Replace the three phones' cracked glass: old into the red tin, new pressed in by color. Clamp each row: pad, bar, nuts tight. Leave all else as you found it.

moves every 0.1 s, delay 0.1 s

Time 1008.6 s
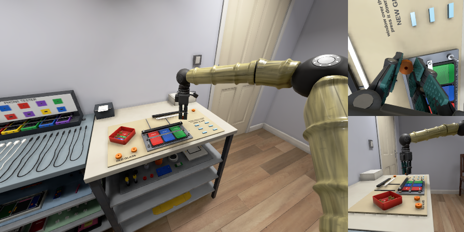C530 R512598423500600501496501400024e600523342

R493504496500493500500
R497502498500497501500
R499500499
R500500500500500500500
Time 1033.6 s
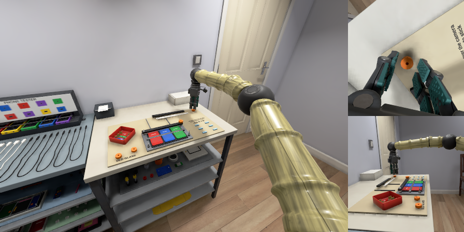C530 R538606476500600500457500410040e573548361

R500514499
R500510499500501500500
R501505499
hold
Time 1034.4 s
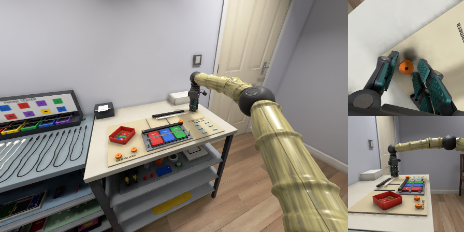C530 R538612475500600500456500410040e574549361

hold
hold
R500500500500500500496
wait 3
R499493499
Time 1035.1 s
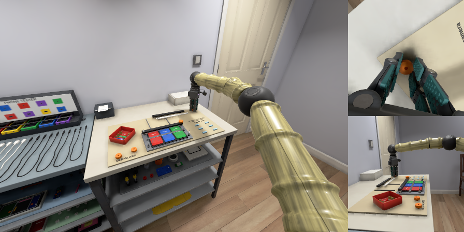C530 R538612475500600500456500410024e574549361

R496487496500497500500
R485485485501485500500
R472489473501472500500e518481492
R462491463500463500500e519482490
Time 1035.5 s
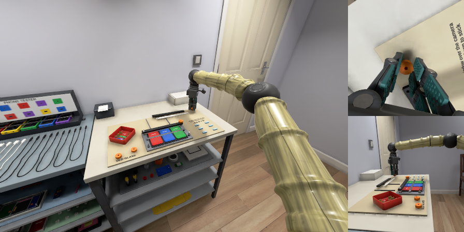C530 R534607471500600501470501404024e576545359

R456494458499458500500e515484491
R455494457499456500500e512487492
R454494457499455501500e508489494
R454494457499455501500e505492495
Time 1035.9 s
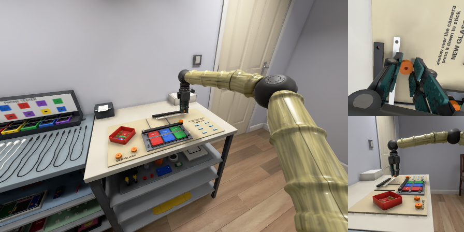C530 R515605454501600501533501405024e583538355

R454495456499456500500e501494497
R455495456499456500500e498495498
R454494457499455500500e494497500
R454494457499455501500e492499501
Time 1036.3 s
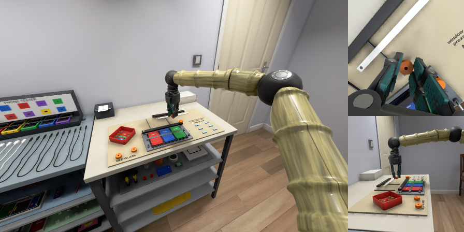C530 R496603435500600501584500446024e584534354

R454495457499455501500e489499502
R454495457499456500500e487500503
R455495457500457500500e484501504
R457496460500459500500e483502504
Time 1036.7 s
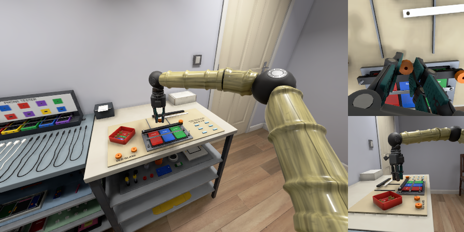C530 R475600416500600501599500511024e579534354

R462496464499462500500e482502504
R469497470499469500500e484502504
R476498476499476500500e488503503
R485501485499485501500
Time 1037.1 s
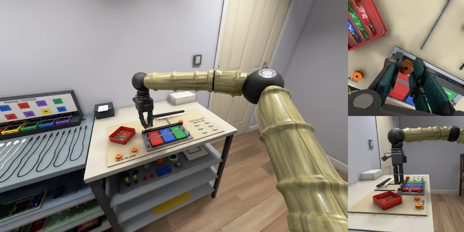C530 R460599401501600501581499559024e572534356

R492504493500492501500
R497503498
R499501499
hold
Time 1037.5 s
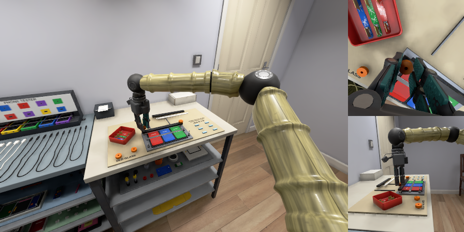C530 R457600398500600501573500568024e569535357

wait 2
R499500500
R499501500
R499503500
R500505500
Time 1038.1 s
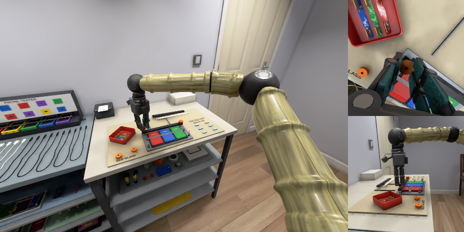C530 R457600398500600501573500568024e569535357

R500506500
R500505500
R500503500
hold
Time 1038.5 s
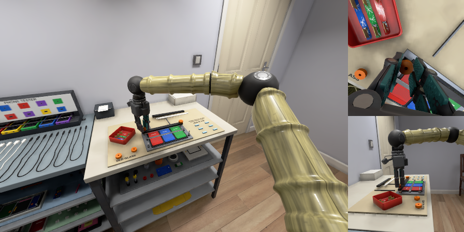C530 R457603399500600501573500568024e569536357

hold
R500500500500511500500
R500500500500524500500e497494498
R500500500500538500500
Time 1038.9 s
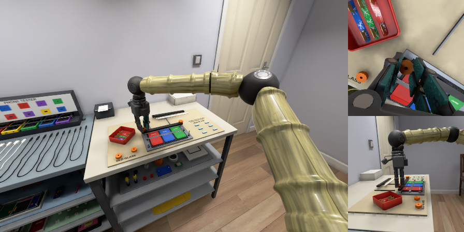C530 R457603399500600501581500559024e569535357

R500500500500548500500e495485494
R500500500500553500500
R500500500500552500500e494483493
R500500500500542499500
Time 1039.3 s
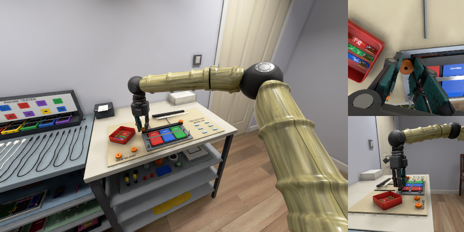C530 R457602399499600500600501491024e567529354

R500500500500530500510
R500500500500517500508e498495498
hold
hold
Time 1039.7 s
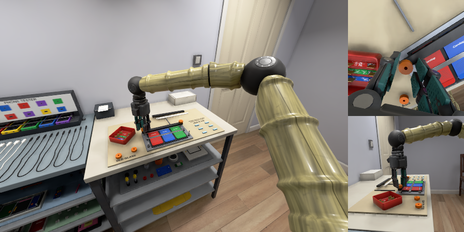C530 R457603399500600500589501454032e566525352

R499500499
R496503492
R494506486
R496504487
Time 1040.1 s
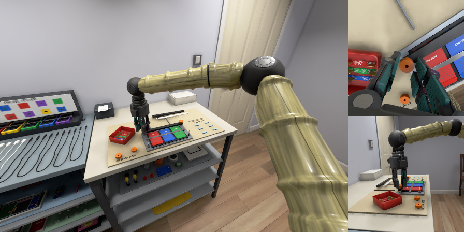C530 R456604396500600500589501454032e565525352

R500501492
R505500503
R508500513e504505502
R511500519e505507503
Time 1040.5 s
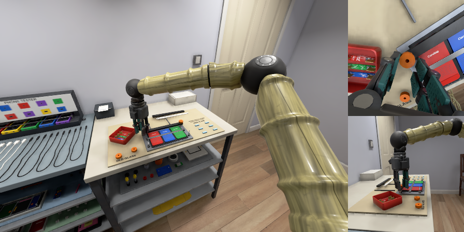C530 R456604395499600501589501455033e566524352

R511500519e504506503
R508499516e502504502
R506499512e500503501
R500499507e496502501
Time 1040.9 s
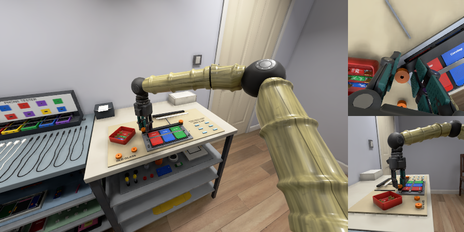C530 R460605403499600500589501455033e567526353

R494499501e493500501
R491500492e493498500
R491500485e495496499
R490500482e496495498
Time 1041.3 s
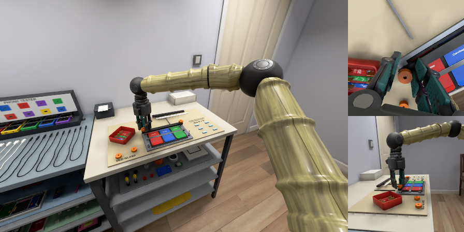C530 R457604402500600500589500455032e566526353

R491499483e496495498
R492500484e497496498
R494500486e498497499
R501500492e502498499
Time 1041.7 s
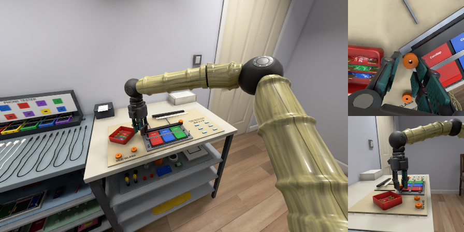C530 R454604395500600501589500455032e564524352

R506500499e506500499
R509500508e506503501
R510499515e505505502
R511500519e504505502
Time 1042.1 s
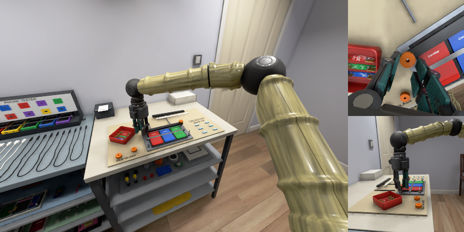C530 R456604395499600501589501455032e566524352

R510500518e503505502
R508499516e502504502
R506499513e500503502
R501499508
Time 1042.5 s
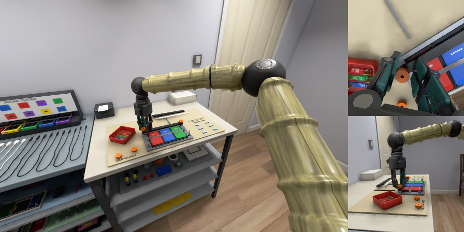C530 R460604403499600500589501455033e567526353

R494500501
R490500491
R490500485
R490499482
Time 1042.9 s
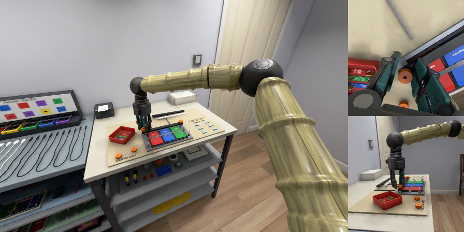C530 R458604402500600500589500455033e566526353

R490499482
R492500484e498498499
R494500487e499500500
R500500493e502500500
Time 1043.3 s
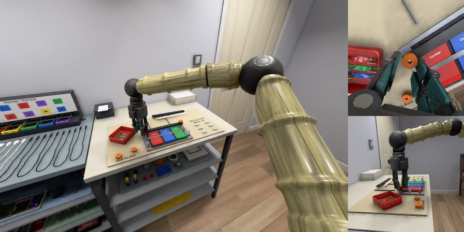C530 R454604395500600501589500455032e564524352

R506500498e506500500
R509500507e507502501
R510500515e505504502
R511500519e504505502
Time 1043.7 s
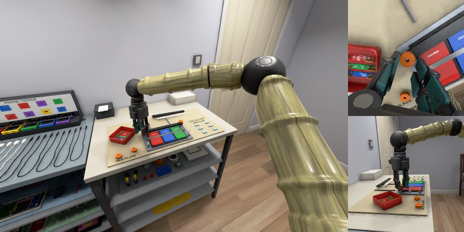C530 R456604395499600501589501455033e566524352

R511500519e503505502
R508499516e502504502
R506499513e500502501
R500499507e496501501
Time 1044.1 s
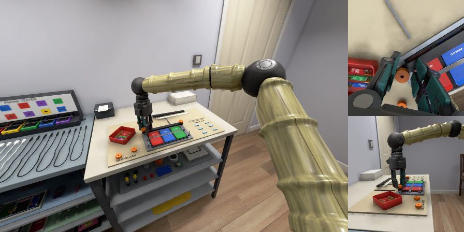C530 R460605402499600500589501455033e567527353

R494499501e493500501
R490500492e493498500
R491500485e495496498
R490500482e496495498
